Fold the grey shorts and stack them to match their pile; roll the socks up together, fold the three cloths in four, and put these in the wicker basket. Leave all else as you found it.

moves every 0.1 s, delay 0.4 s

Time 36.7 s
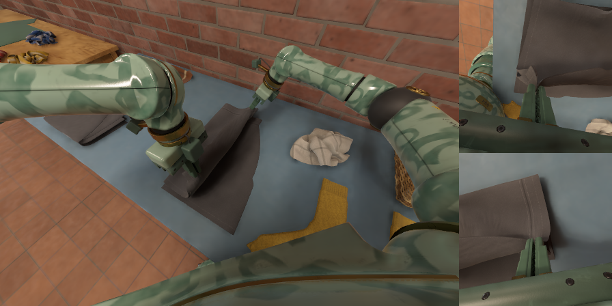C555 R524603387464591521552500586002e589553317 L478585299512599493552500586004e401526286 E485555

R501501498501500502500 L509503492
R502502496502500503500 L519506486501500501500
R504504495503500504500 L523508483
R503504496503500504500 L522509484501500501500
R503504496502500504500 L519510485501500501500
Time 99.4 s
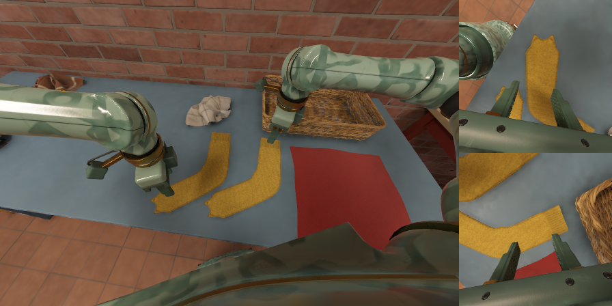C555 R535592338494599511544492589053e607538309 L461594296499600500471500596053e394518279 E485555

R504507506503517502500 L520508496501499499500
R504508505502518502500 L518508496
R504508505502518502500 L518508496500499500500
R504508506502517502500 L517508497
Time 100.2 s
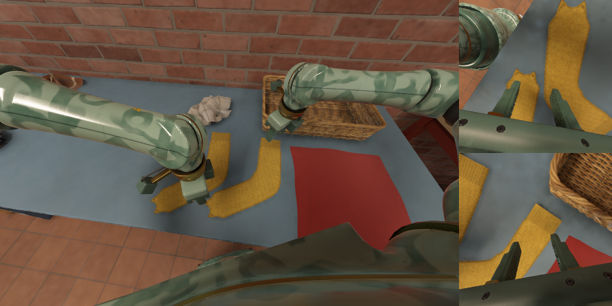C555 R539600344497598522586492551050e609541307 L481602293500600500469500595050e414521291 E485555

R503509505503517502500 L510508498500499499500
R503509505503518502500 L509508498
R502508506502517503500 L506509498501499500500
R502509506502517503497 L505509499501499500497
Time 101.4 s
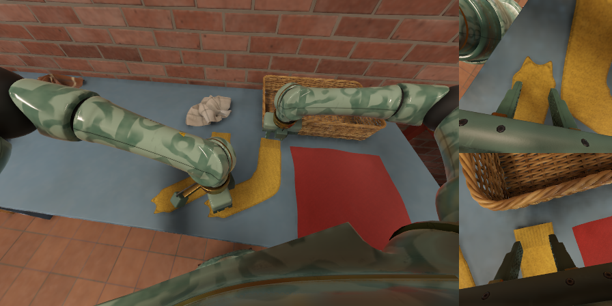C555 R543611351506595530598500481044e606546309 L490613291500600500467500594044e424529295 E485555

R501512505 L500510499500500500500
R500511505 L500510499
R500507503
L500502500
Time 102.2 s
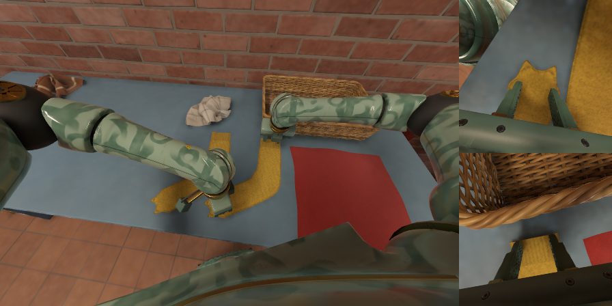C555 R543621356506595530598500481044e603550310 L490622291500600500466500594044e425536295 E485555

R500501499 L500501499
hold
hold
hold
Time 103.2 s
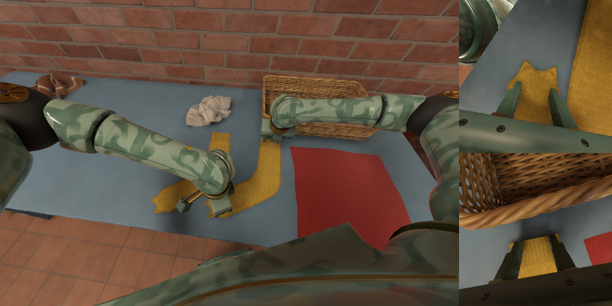C555 R543622356506595530598500481044e603551310 L490623291500600500466500594044e425537295 E485555

hold
L500501500
L500502500
hold
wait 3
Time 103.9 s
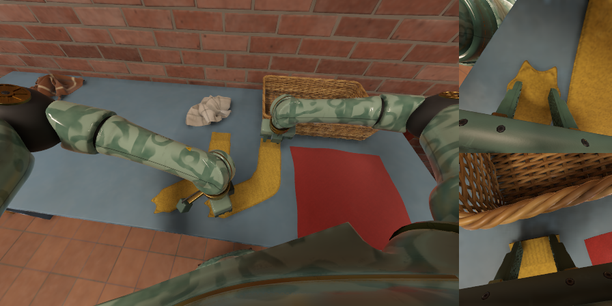C555 R543622356506595530598500481044e603551310 L490623291500600500466500594044e425537295 E485555

R500501500500500500490 L500502500500500500490
R500501499500500500490 L500502500500500500490
L500501499500500500490
R500501500500500500503
L500502499500500500504
R500501500500500500490 L500502500499500500495
R501501499500500500490
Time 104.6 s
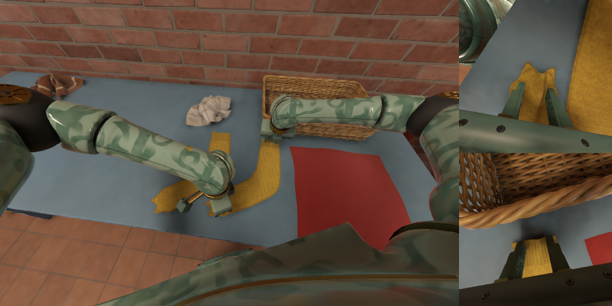C555 R543622356506595530598500481034e603551310 L490623291500600500466500594033e425537295 E485555

L499502500500500500500
R500501500500500500503
R500501500
hold
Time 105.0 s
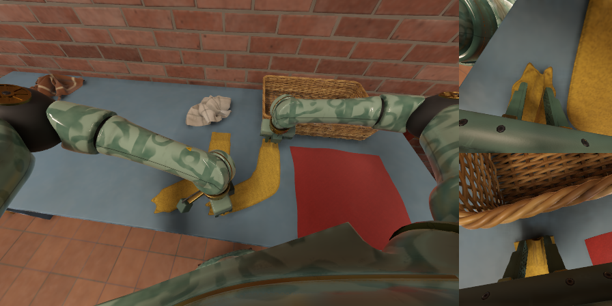C555 R543622356506595531598500481027e603551310 L491623291500600500466500594028e425537295 E485555

R500501500500500500490 L500502499500500500491
R500501500500500500490
R500501500500500500490 L499502499499500500503
hold
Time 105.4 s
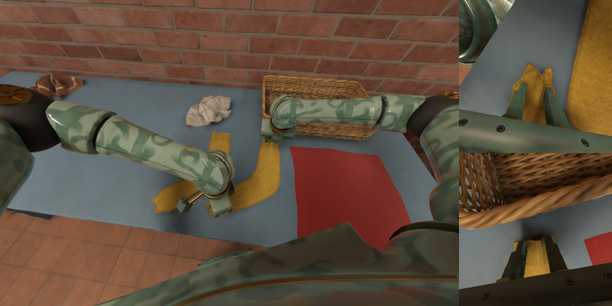C555 R543622356506595531598500481030e603551310 L490623291500600500466500594028e425537295 E485555

R500501500500500500510
hold
hold
hold
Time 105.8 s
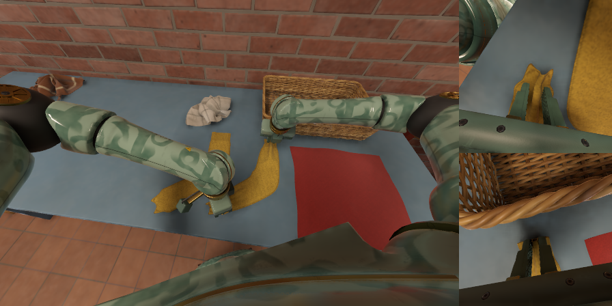C555 R543622356506595531598500481012e603551310 L490623291500600500466500594022e425537295 E485555

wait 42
R500501499500500500490 L500502500500500501490
R500501499500500500490 L500502500500500501490
R500501500500500500490 L500502500500500500490
hold
hold
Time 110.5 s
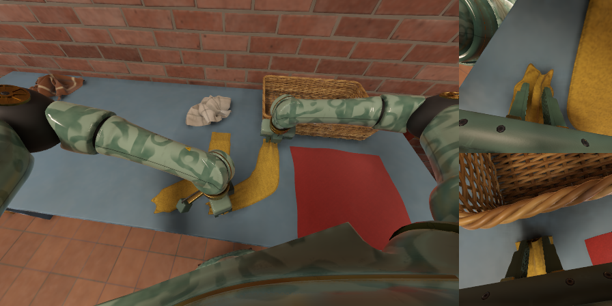C555 R543622356506595531598500481022e603551310 L490623291500600500466500594022e425537295 E485555

R501501500500500500495 L499502499500500500495
hold
L499502499500500500503
R500501499500500500503
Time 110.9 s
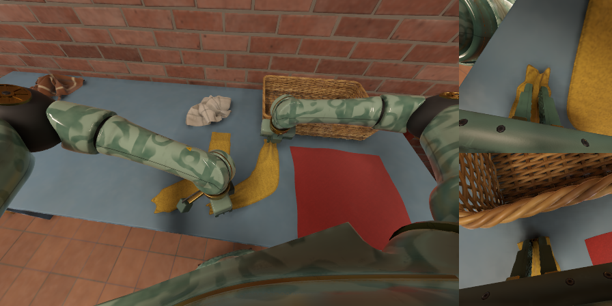C555 R543622356506595531598500481013e603551310 L491623291500600500466500594012e425537295 E485555

hold
R500501500
R500501500500500500495 L500502500500500501495
hold
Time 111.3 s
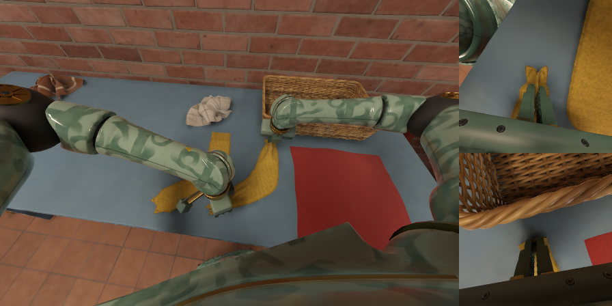C555 R543622356506595531598500481006e603551309 L490623291500600500466500594006e425537295 E485555

hold
hold
hold
hold
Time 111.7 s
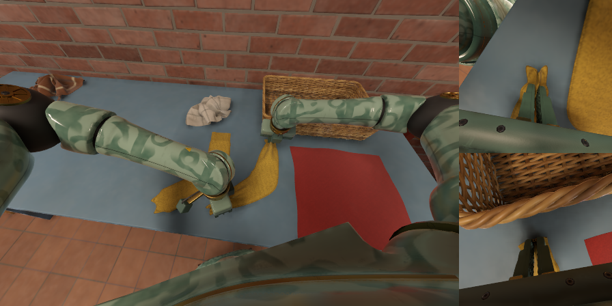C555 R543622356506595531598500481004e604551309 L491623291500600500466500594004e425537295 E485555

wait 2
R500490498 L500490501
R500478497 L500478502
R499472496 L500471502
R499473495 L500472501
R500475495e501485501 L500474500
R499476494 L499475499
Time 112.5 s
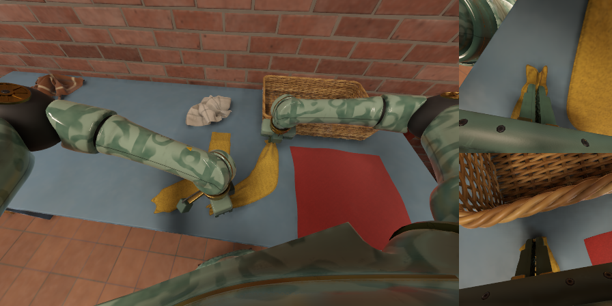C555 R543620356506595531598501481004e604550309 L491622291500600500466499594004e426536295 E485555

R494475493499499499500 L496475495499499500500
R487475493499498499500 L492475490499498500500
R477474492500498500500 L486474484500498500500e484482492
R470474491500498500500 L480474479500498500500e478481489
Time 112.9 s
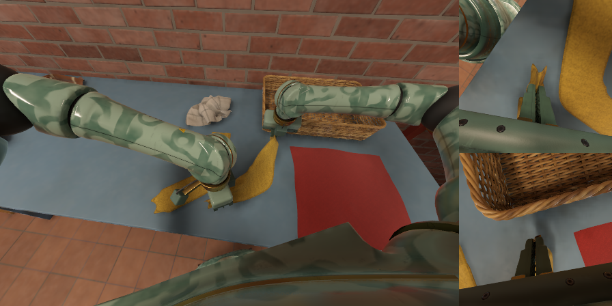C555 R543609354505595531598501481004e606545309 L491610292500600501466499594004e424526294 E485555

R466476491500497500500 L476477477500498500500e476479486
R463479493500497500500 L475479478500497500500
R464484496500498500500 L475484482
R467491498500498500500 L476491489499498501500
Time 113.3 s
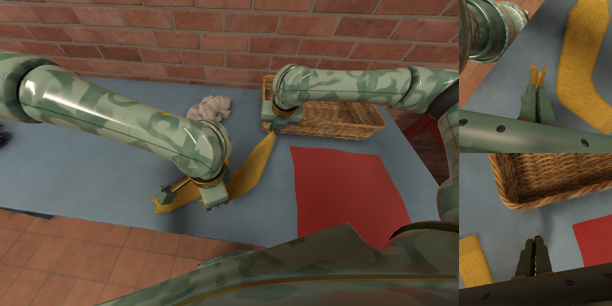C555 R537598351505595531598500483004e603539311 L487599288500600500464500593004e419518292 E485555

R472498504500498500500 L477499498499497501500
R476505509500497500500 L479505506
R478510513 L479510512500497500500
R479513516501497501500 L479514515500497500500
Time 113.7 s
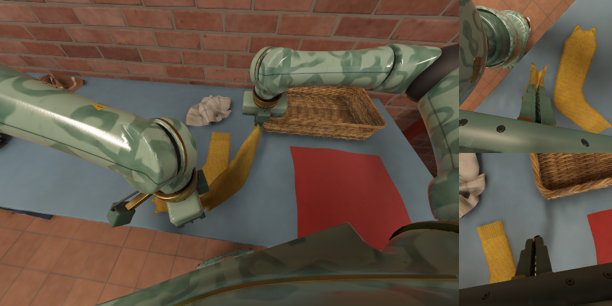C555 R522589348504595531599500486004e591534319 L477590280501600501461499592004e409510285 E485555

R480516517501497501500 L479516515500497500500
R481517516 L480517514
R482518514500499500500 L482518513
R483519512 L483519511
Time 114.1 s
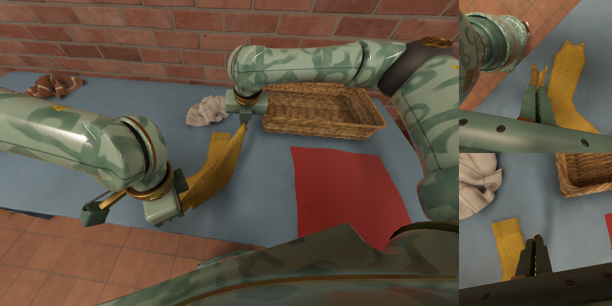C555 R511591352504595530599499490004e580535323 L467591281500600500457500591004e399512281 E485555

R483521510501499501500 L483521510501499500500
R484522509 L484522510
R486521508 L487521509
R489519507 L489519507
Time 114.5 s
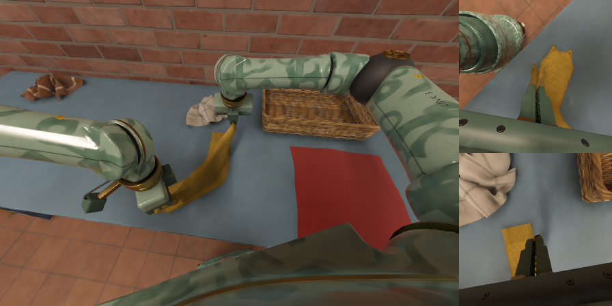C555 R502599360503595530600499492004e569542325 L457600289500600500455500589004e390521277 E485555

R492517505 L491517505
R493515504 L493515504
R495513504 L495513503
R495512503 L495512502
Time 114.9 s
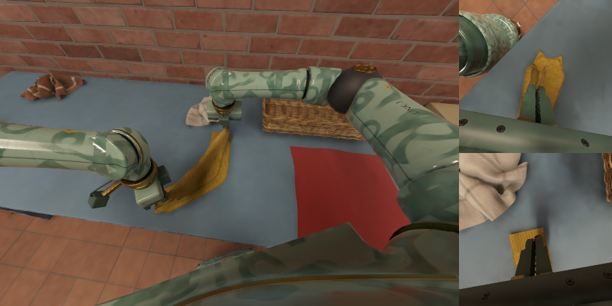C555 R496607363502595531600500493004e563547325 L452608292500600500455500589004e386527275 E485555

R497510502 L496510502
R498508500 L498508501
R499505500 L500505500
hold
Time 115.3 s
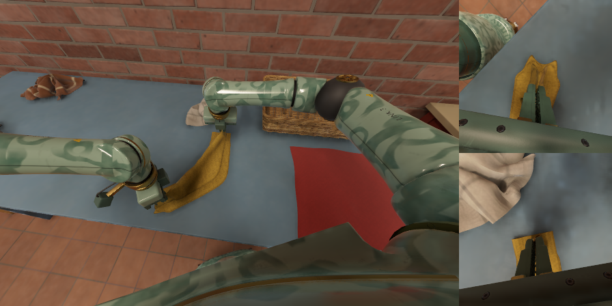C555 R492615366502595531600500493004e558552325 L448616295500600500455500589004e385533273 E485555

hold
hold
R501500498 L502501500
R502502497 L503503500
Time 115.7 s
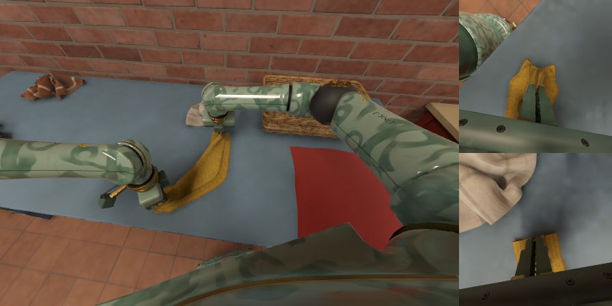C555 R491618366502595531600500493004e557553324 L447619295500600500455500589004e384535273 E485555

R502503496 L504504499
R502503496 L504503498
hold
L501500500
hold
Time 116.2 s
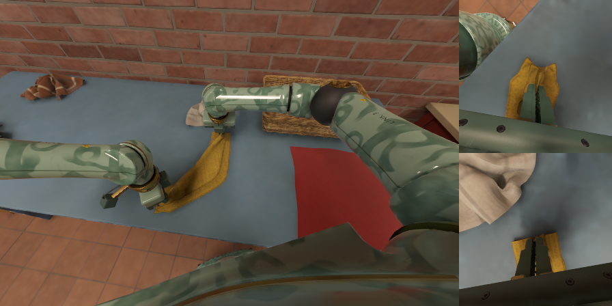C555 R492619366502595531600500493004e558554324 L448620295500600500455500589004e385535274 E485555

hold
hold
R500500499500500500511 L500500499500500500511
hold
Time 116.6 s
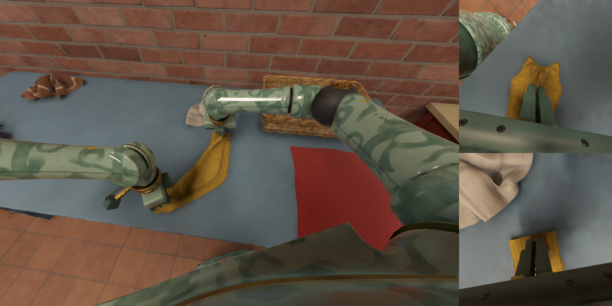C555 R492620365502595531600500493004e558554324 L449621295500600500455500589004e386536275 E485555

hold
R500499500
hold
hold
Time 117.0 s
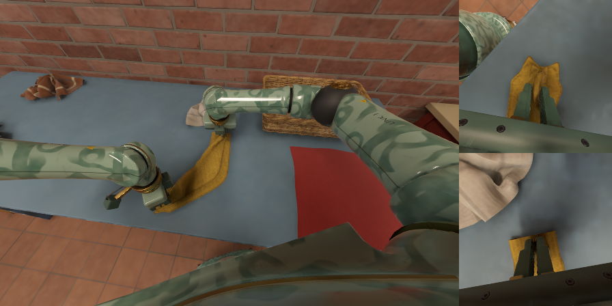C555 R492620365502595531600500493015e558554324 L449621295500600500455500589015e386536275 E485555

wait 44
R500500499500500500515 L500499500500500500515
hold
hold
R500499500
hold
hold
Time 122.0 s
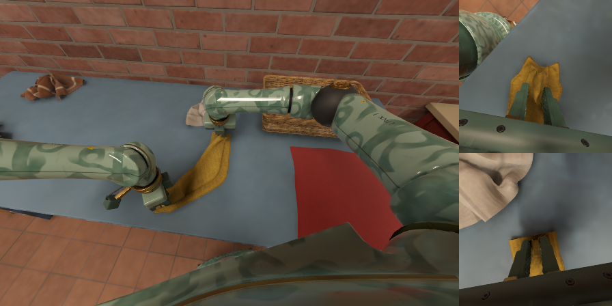C555 R492620365502595531600500493030e558554324 L449621295500600500455500589030e386536275 E485555

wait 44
R501499499500500500514 L501500499500500500514
hold
hold
R500500500
hold
hold
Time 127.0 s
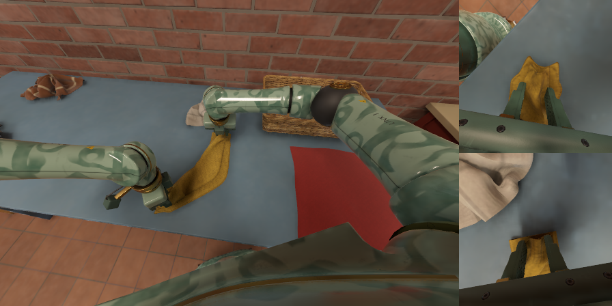C555 R492620365502595531600500493031e558554324 L449621295500600500455500589043e386536275 E485555

hold
R500492498 L499492500
R500485496 L498484500
R501482495 L497482500
R503482494 L496483500500500500503
R505480493 L495484500
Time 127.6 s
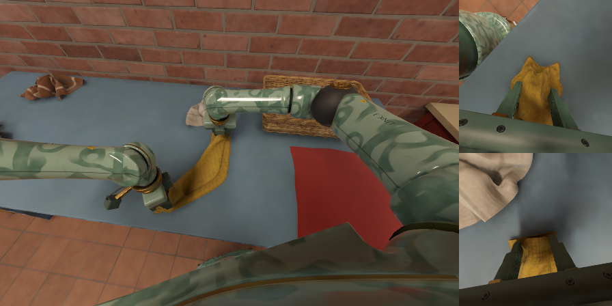C555 R492620365502595531600500493044e559554324 L449621295500600500455500589044e386535275 E485555

R507479491 L494485500500500501506
R510478489 L493485501
R514478487 L491486501
R518478486 L489487501
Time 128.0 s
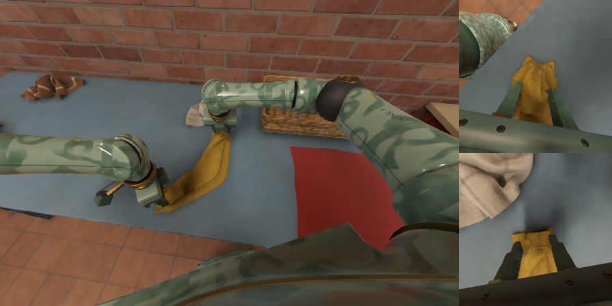C555 R493613363502595531600500493044e560551325 L448614295500600500455500589045e384531273 E485555

R521476484 L487487501500500500505
R524475482 L486488501
R524476482 L486489501
R516485489 L491493501
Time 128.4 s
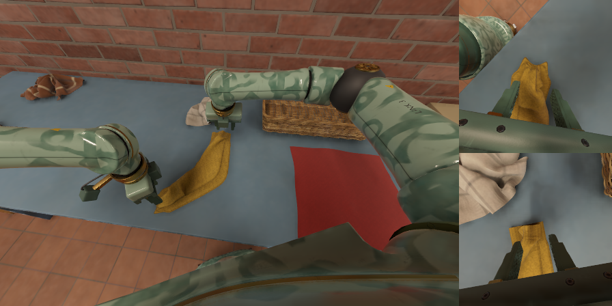C555 R497604358502595531600500493044e566545325 L444608296500600500455499589051e382527270 E485555

R506495496
hold
hold
L502500499500507500500
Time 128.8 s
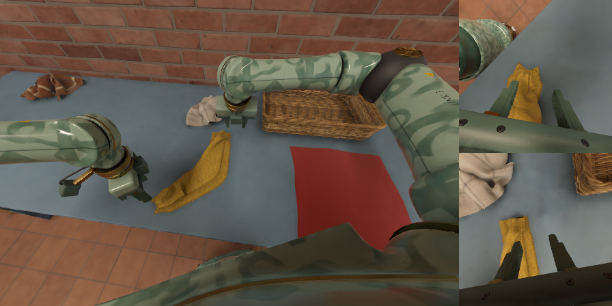C555 R506594351501595531600501493044e577538324 L438603297500600501455499589056e378524265 E485555

L504500499500515500500
L504500500500518500500
L504500500500518500503
L504501499500518500500
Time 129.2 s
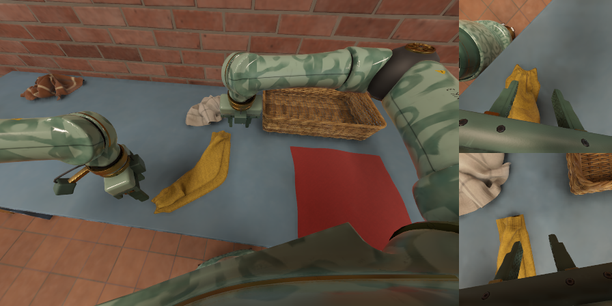C555 R508593350502595531600500493044e578537323 L438602297500600500455500589056e377524264 E485555

L504501499500517500500
L504502499500517500500
L504502499500518499500
L504502499500518499500
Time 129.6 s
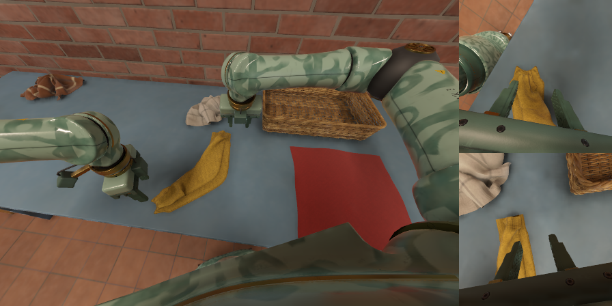C555 R508593350502595531600500493044e578537323 L439602297500600500477500597058e378525265 E485555

L504502499500517500500
L504502499500517500500
L504503500500517500503
L504503499500517500500
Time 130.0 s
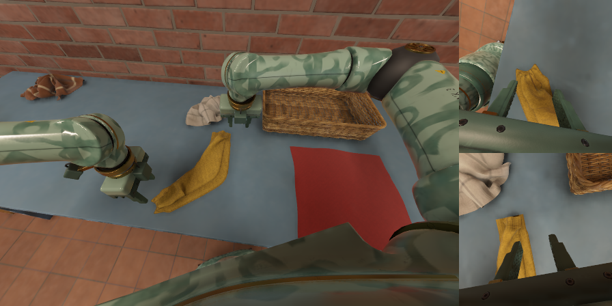C555 R508593350502595531600500493044e578537323 L441603296500600500504500600059e378527266 E485555

L504503499500518500500
L504503499500518500500
L503504499500517500500
L503504500500517500500
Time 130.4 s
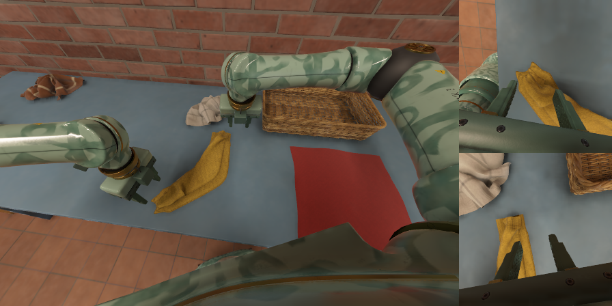C555 R508593350502595531600500493044e578537324 L443605296500600500533500594062e380530268 E485555

L504504500501518500500
L504505499501518499500
L503505499500517499503
L503505499500517500500
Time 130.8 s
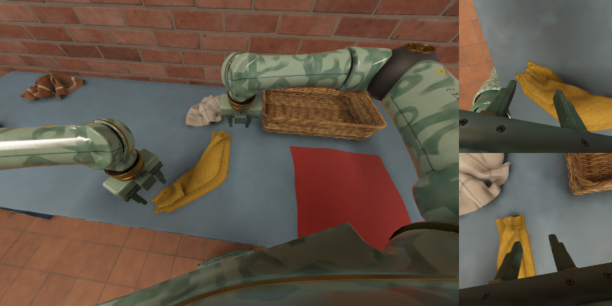C555 R508593350502595531600500493044e578537323 L444606296500600500554501584062e380532269 E485555

L504505499500518500500
L504505499500517500500
L503506499500516500500
L503508499500510500500
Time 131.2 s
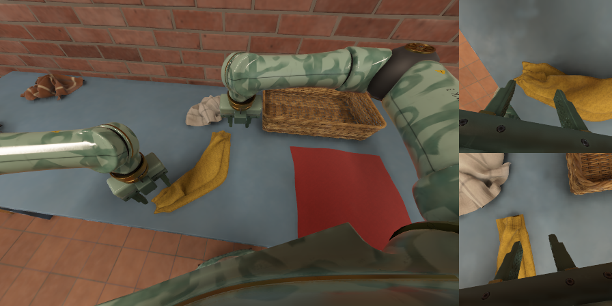C555 R508592350502595531600500493044e578537324 L446608296500600500574500567065e381535269 E485555

L503510499
L503512499
L503514500
L503516499
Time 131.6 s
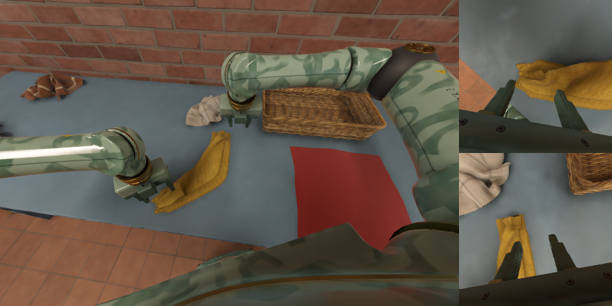C555 R508593350502595531600500493044e578537324 L447611296500600500589500546065e382538271 E485555

L503516499
L502510499
L501503499501500500497
hold
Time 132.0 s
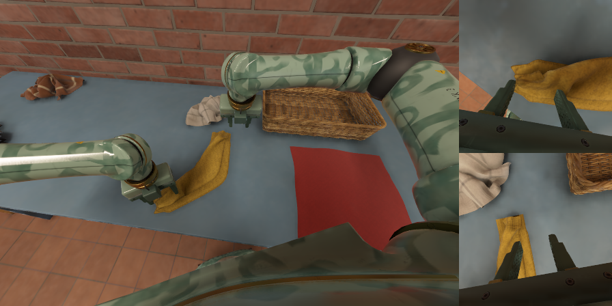C555 R508593350502595531600500493044e578537324 L448616296500600500590500543065e383542272 E485555

L500499499500500500490
hold
L500500500500500500509
L500500500
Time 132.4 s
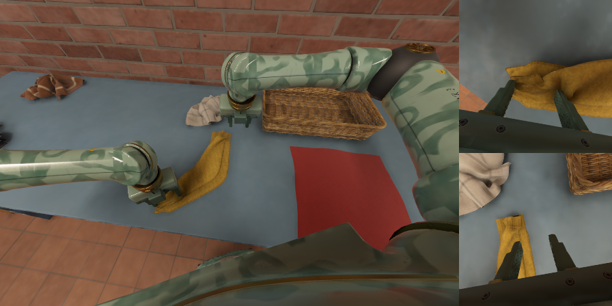C555 R508593350502595531600500493044e578537323 L449621295500600500590500543065e384545272 E485555

hold
hold
hold
L500501499
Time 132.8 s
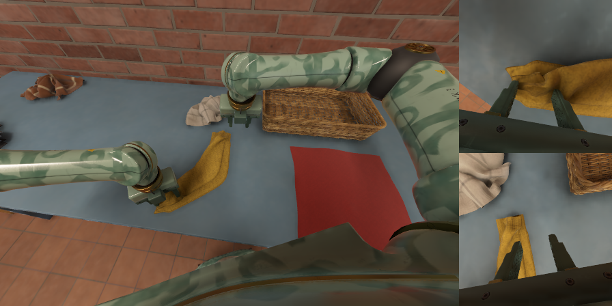C555 R508593350502595531600500493044e578537323 L449621295500600500590500543064e384545272 E485555

hold
L500501500
hold
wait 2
L500501499
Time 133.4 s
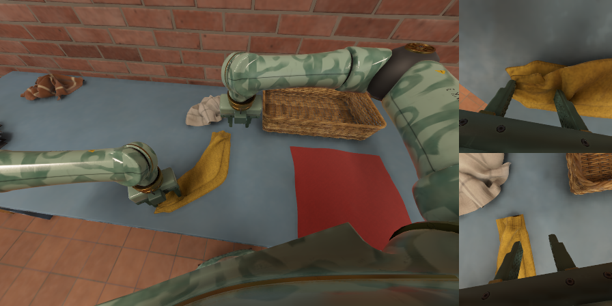C555 R508593350502595531600500493044e578537324 L449621295500600500590500543064e384545272 E485555

L500502499
hold
hold
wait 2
L500501500
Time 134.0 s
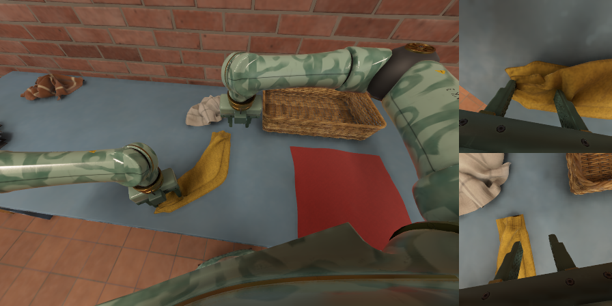C555 R508593350502595531600500493044e578537324 L449622295500600500590500543064e384546272 E485555

L500502500
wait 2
L500501500500500500490
L500501500500500500490
hold
L500501499
